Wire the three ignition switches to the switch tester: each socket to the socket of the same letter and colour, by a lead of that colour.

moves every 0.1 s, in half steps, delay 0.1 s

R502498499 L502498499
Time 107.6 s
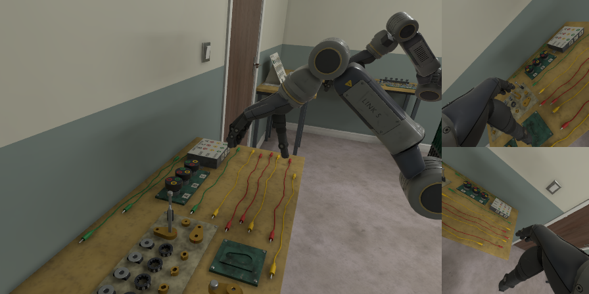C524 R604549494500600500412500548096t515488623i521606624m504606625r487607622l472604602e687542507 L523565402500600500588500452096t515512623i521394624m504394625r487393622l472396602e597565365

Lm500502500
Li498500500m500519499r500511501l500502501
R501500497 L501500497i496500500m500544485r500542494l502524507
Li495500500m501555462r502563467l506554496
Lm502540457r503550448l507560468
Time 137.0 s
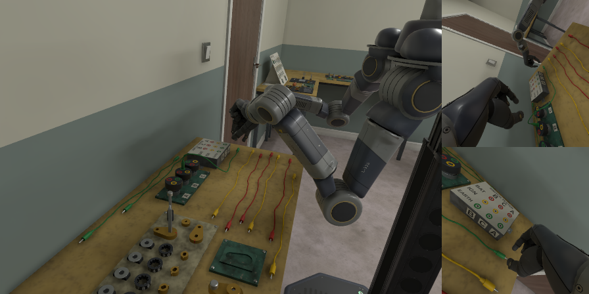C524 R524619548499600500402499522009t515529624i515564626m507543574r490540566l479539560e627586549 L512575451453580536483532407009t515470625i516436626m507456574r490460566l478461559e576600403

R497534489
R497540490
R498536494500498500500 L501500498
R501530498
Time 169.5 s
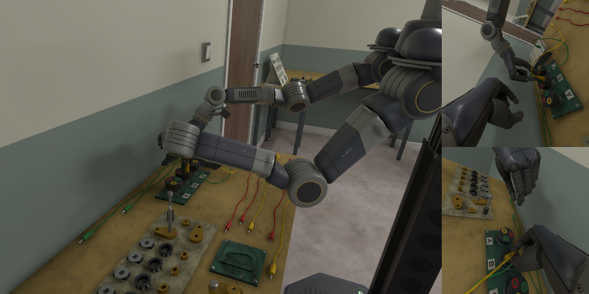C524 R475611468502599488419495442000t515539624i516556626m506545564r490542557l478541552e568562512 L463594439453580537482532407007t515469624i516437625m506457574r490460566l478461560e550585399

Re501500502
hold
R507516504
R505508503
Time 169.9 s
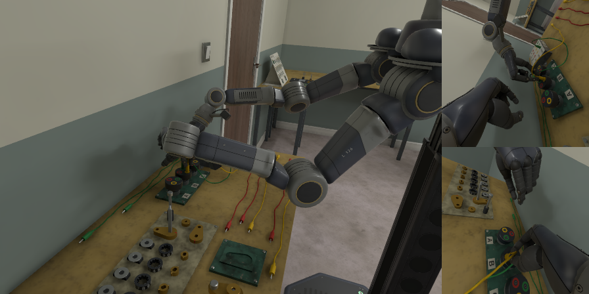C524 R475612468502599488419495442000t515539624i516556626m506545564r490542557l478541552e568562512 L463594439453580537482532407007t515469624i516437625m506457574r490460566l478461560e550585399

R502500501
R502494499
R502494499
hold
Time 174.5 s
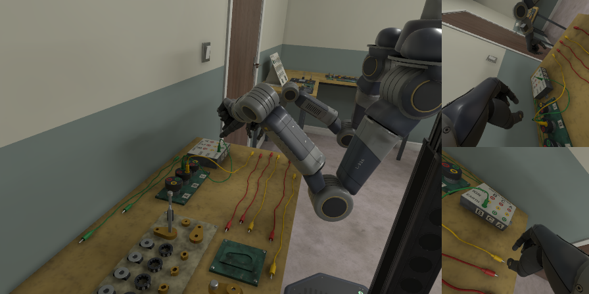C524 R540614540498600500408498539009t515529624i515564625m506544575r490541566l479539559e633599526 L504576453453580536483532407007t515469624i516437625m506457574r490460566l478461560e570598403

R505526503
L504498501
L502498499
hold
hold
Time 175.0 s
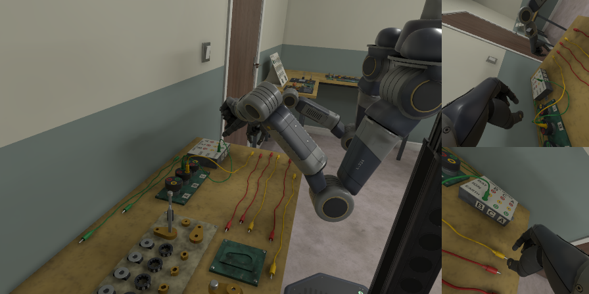C524 R540619541498600501408498539009t515529624i515564625m506544575r490541566l479539559e636601521 L506575454453580536483532407007t515469624i516437625m506457574r490460566l478461560e571598404

hold
R501500498 L501498498
R499502498 L501500496
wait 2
L502498499
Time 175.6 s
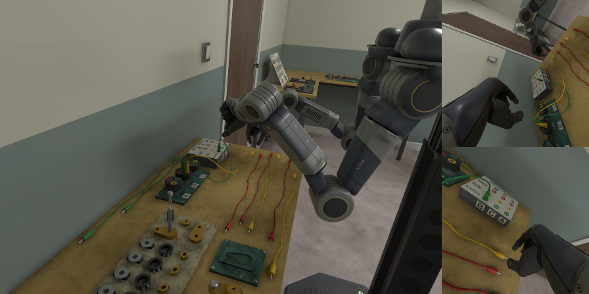C524 R540619540498600501408498539009t515529624i515564625m506544575r490541566l479539559e635601521 L505575453453580536483532407007t515469624i516437625m506457574r490460566l478461560e571598403

hold
R501506498500498500500
R498524494500494500500
R497538490500494500500
R498540492500496500500
R499536496500496500500e507502488
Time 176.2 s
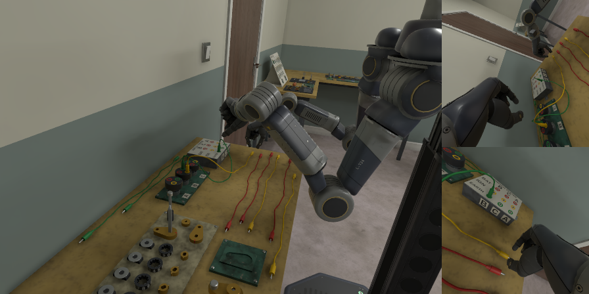C524 R539625539499600500407499536009t515529624i515564625m506544575r490541566l479539559e637602517 L505575453453580536483532407007t515469624i516437625m506457574r490460566l478461560e571598404

R501526498e506502492
R502516499e504502493
Re501500498
hold
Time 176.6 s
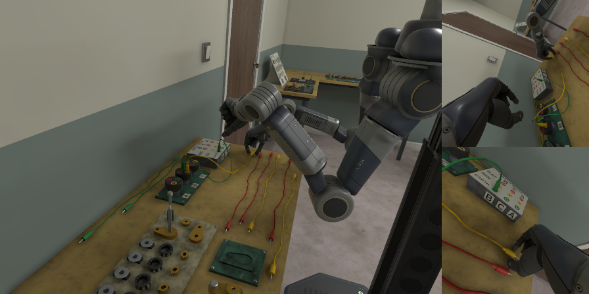C524 R539630539498600500406498534010t515529624i515564625m506544575r490541566l479539559e637602515 L505575453453580536483532407007t515469624i516437625m506457574r490460566l478461560e571598404

hold
Rt500503500i500497500
Rt500505500i501495500
hold
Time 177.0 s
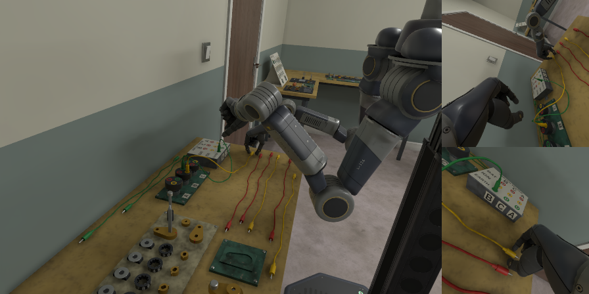C524 R539630539499600500406499535007t515530625i516561626m506544575r490541566l479539559e637602515 L505575453453580536483532407007t515469624i516437625m506457574r490460566l478461560e571598404

Rt500505500i501495500
Rt500505500i500495500
Rt500506500i500495500
Rt500503499i500498499
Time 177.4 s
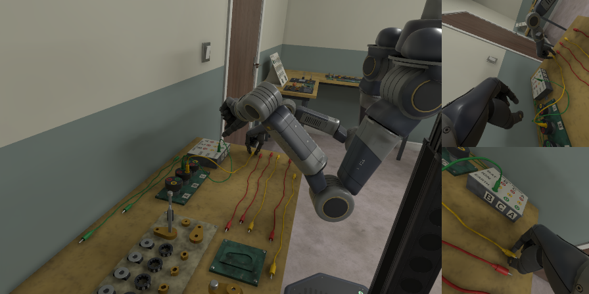C524 R539630539499600500406499535002t515533625i516557626m506544575r490541566l479539559e637602515 L505575453453580536483532407007t515469624i516437625m506457574r490460566l478461560e571598404

Rt500507498i501494498m500500499r500500499
Rt501511496i502490496m500500497r500500497l500500498
Rt501513496i502489496
Rm500500497r500500497l501500497
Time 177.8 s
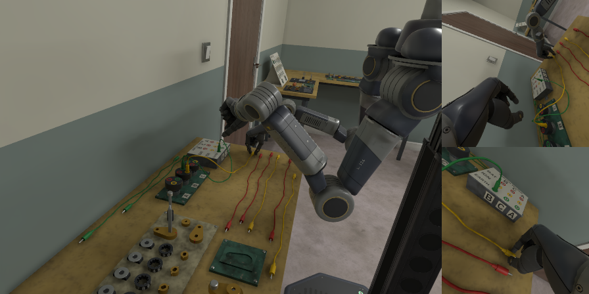C524 R539630539499600500406499535000t515535625i516556625m507544572r490541563l479539557e637602515 L505575453453580536483532407007t515469624i516437625m506457574r490460566l478461560e571598403

Rt501513496i502489496m500500497r500500497
R502498499m500500497l501501498
R502480499m500500497r500500497l500500498 L502498506
R502456499 L502496514
R503436497496496501500i501489496m500500497r499500497l500500498 L502492520
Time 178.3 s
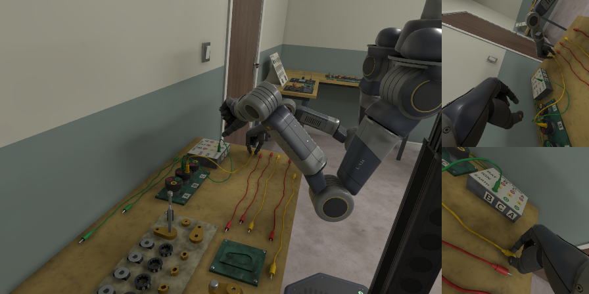C524 R539629539499600500406499534000t515535624i517556625m507544569r491540560l479540555e637602516 L505575454453580536483532407007t515469624i516437625m506457574r490460566l478461560e571598404

R500424494489492505500 L503492524
R495428491481486508500m500500497r500501498l500501498 L502492529
R494436487476480509500e488480556 L502490533
R491444484474478512500m500501498r500501499e490482549 L501488537
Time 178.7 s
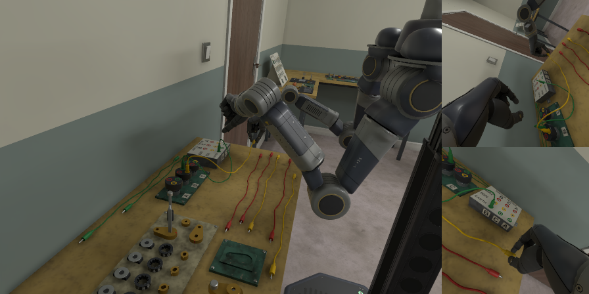C524 R538612537495599490404498527000t515535624i516556625m507544565r490541557l479540552e634598529 L505573460453581536483532407007t515469624i516437625m506457574r490460566l478461560e569597406

R488450481472478513500 L502488541
R486458475472478511500t502513496m500501498r499501499l500501499 L503488543
R485464471472478511500 L503486543
R484468469472478513500 L503488545
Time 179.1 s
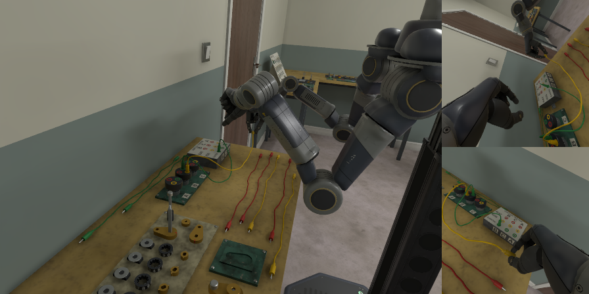C524 R535602532490594469401493511001t515535624i516556625m507545563r490542557l478541551e631595536 L505571470453581536483532407007t515469624i516437625m506457574r490460566l478461560e565595409

R482472468472478513500 L503488545
R482476468472478513500 L505490544
R481478466472478513500 L505492544
R479480465474480512500 L507494544502500501500
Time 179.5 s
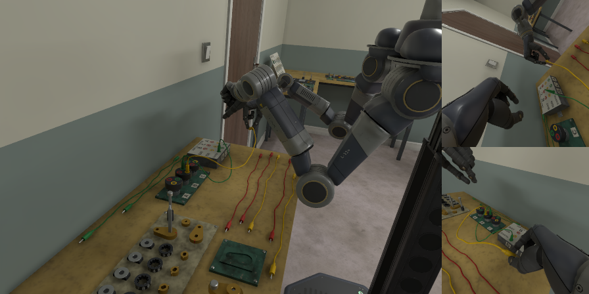C524 R531596525489586450401486498001t515535624i516556625m507545562r490542556l478541551e628594537 L506569479453581536483532407007t515469624i516437625m506457574r490460566l478461560e563594411

R478484461474480512500 L509498543
R478486461472478513500 L510504539
R478486461472478513500 L512508534
R477486459474478510500 L516514524
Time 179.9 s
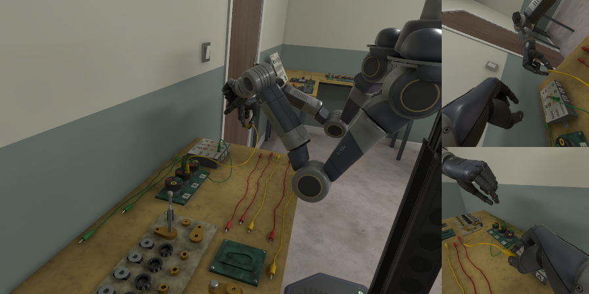C524 R526592516491573432404475486001t515535624i516556625m507545562r490542556l478541551e623593538 L507569489453580536483532407007t515469624i516437625m506457574r490460566l478461560e562593415

R474486456474478510500 L515518516
R473484454472480513500 L515520508
R473484452472480513500 L515518502
R474484456478482511500e458484500 L513516500500502500500
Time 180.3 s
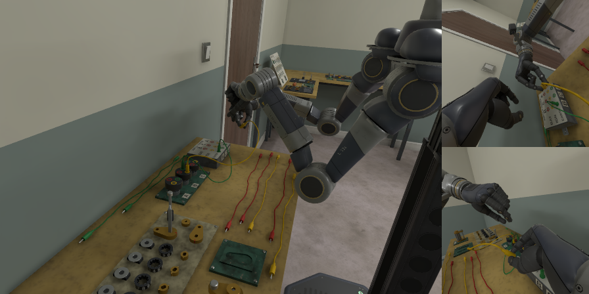C524 R519588505500555416411462475001t515535624i516556625m507545562r490542556l478541551e613591537 L510573494453580536483532407007t515469624i516437625m506457574r490460566l478461560e567595415

R478486461483486507500 L510514499
R489492476489492503500
hold
hold
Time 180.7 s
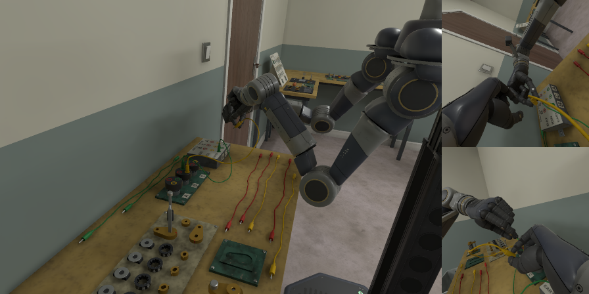C524 R515585498505545411415455472001t515535624i516556625m507545562r490542556l478541551e608589537 L512576494453580537482532407007t515469624i516437625m506457574r490460566l478461560e568596414

hold
L502500499
hold
L508504498501500502500
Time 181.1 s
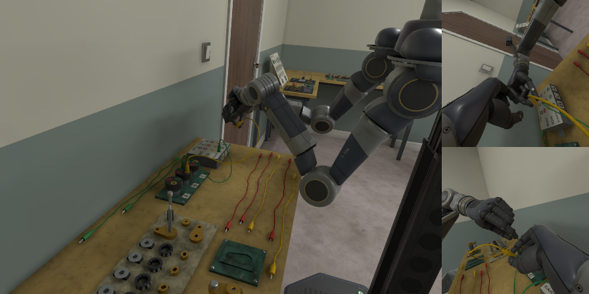C524 R516585499505545411415455472001t515535624i516556625m507545562r490542556l478541551e608589537 L512576494453580537482532407007t515469624i516437625m506457574r490460566l478461560e568596414

L520510498504498505500
L531514499504498507500
L533518498502500508500
L529516498502500506500
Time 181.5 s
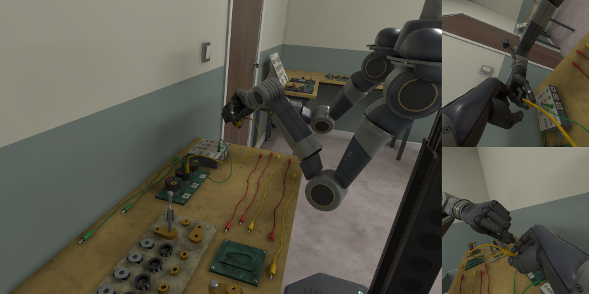C524 R516585499505545411415455472001t515535624i516556625m507545562r490542556l478541551e608589537 L516578494449578538482533408007t515469624i516437625m506457574r490460566l478461560e575599411

L521512500
L515508500
hold
hold
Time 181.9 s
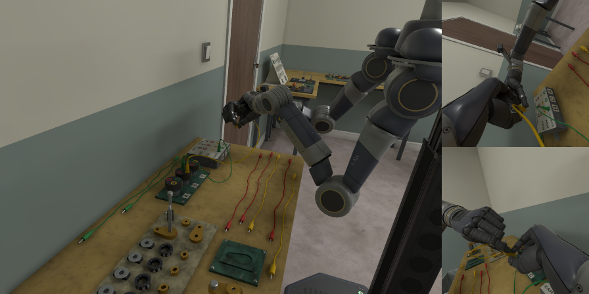C524 R516585499505545411415455472001t515535624i516556625m507545562r490542556l478541551e608589537 L520581494448576538481534408007t515469624i516437625m506457574r490460566l478461560e579600410

hold
Lt500495500i500504500
Rt503513496r500501499
Lt500495500i500505500
Lt500495500i500505500
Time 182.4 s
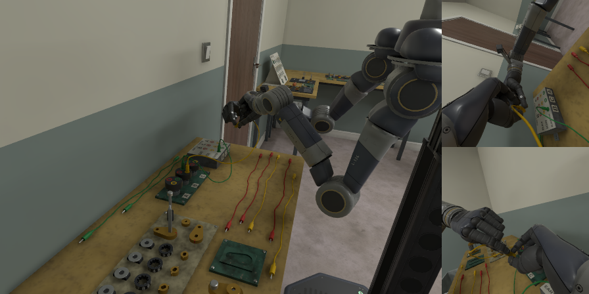C524 R516585499505545411415455472001t515535624i516556625m507545562r490542556l478541551e608589537 L520581494448577538481534408003t515466625i516440625m506457574r490460566l478461560e579600410

Lt500495500i500505500
Lt500499500i500503500
Lt501495498i501505498m500500499r500500499l501500499
Lt501492497i501507497m500500497r500500497l501500497
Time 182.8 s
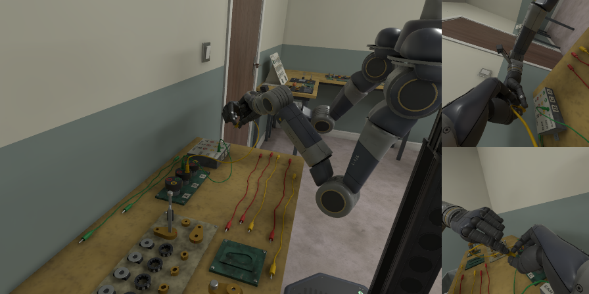C524 R516585499505545411415455472001t515535625i516556625m507545562r490543556l478541551e608589537 L520581494448577538481534408000t515463625i516443626m506456574r490460566l478461560e579600410

hold
Lt501491498i501507498m500500497r500500497l501500497
L502500499m500500497r500500497
Lm500500497l500500498
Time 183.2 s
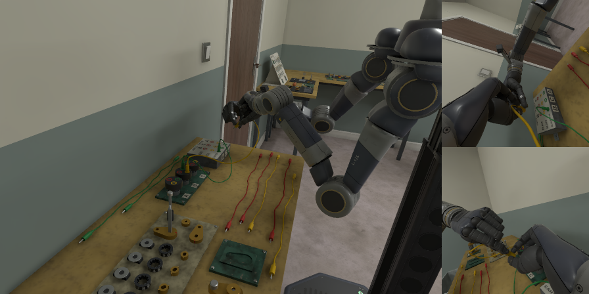C524 R516585499505545411415455472001t515535625i516556625m507545562r490543556l478541551e608589537 L520581494448577538481534408000t515462625i516444625m506456571r490460563l479461556e579600410

Lm500500497r500500497l500500498
Rt502507498i501494498
Rt500501500i500499500 Lm500500497r500499498l500499498
Rt500499500i500501500
Rt500498500i499503500
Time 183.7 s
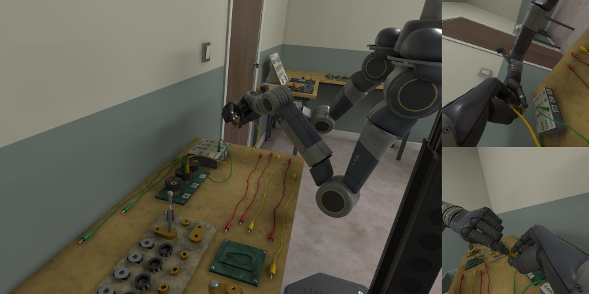C524 R516585499505545411415455472003t514533625i516557626m507545562r490543556l478541551e608589537 L520581494448577538481534408000t515462625i516444626m506456566r490460559l478460553e579600410

Rt501497500i500504500 Lm500499498r500499499l500499499
Rt501496500i500505500m500500502r500499502l500499502
Rm500499505r500499504l500499503
Rt500499500i499503500m500497506r500498507 Li501508497r500499499
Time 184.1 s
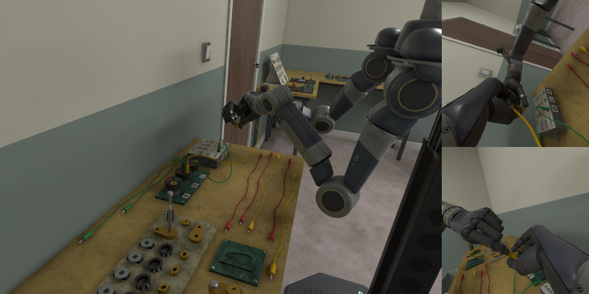C524 R516585499505545411415455472009t515530625i516562626m507545565r490542558l478540553e608589537 L520581494448577538481534408000t515462625i516444626m506455564r490459558l478459552e579600410

Ri499501500m500499504l501499505
Rt500501500r500500503
R501494510m500500502r500500502l500500503
R500484534r500500502l500500502
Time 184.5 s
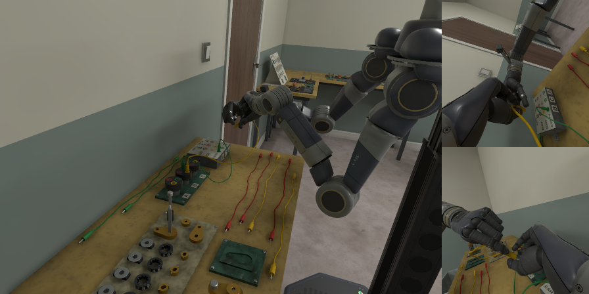C524 R516585499505545411415455472008t515530625i515563626m507543569r490541563l478540557e608588537 L520581494448577538481534408000t515462625i516444625m506455564r490458557l478459552e579600410

R497478551506500505500m500500502r500500502 L497500503499498498500
R495480554516500512500m500500502r500500502 L489500512498496494500
R494488550524500518500m499500502l501500501 L479502521495494489500
R494494544527500519500m499500502 L473504527493492483500
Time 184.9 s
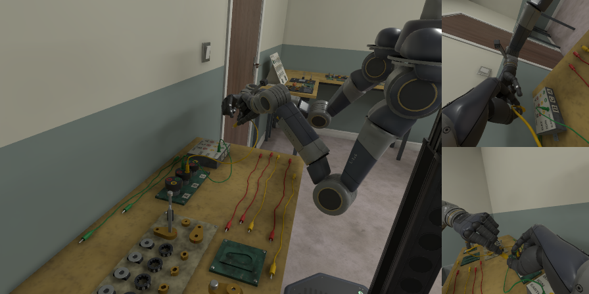C524 R514582510502552415418452469008t515530625i515563626m507543571r490541565l478539559e606585541 L518582496450579536484533407000t515462625i516444625m506455564r490458557l478459552e577600411

R493500538529500520500m500500502 L469502530492492480500
R493504533529500520500m500500502 L469502530492490480500
R494506529529500520500m500501502 L469502528492490480500
R494508527529500520500e501486516 L471500528492490480500
